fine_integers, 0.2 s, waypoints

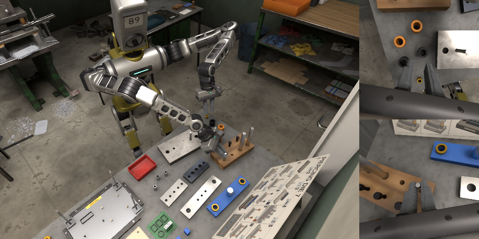R 598 159 77, 53 41 -75, 61 -79 0, 9. L 385 219 143, 25 -4 -97, -17 -98 0, 21. Base. Camera 1025 -283 935, -61 32 -73, 50 87 -3
59769,15916,7679,-25897,-8861,-9878,868,38512,21906,14341,30839,-2722,4038,2067,0,0,0

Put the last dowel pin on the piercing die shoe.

59769,15916,9679,-25774,-8970,-9915,0,38495,21837,14275,30839,-2722,4045,2067,0,-4,-4
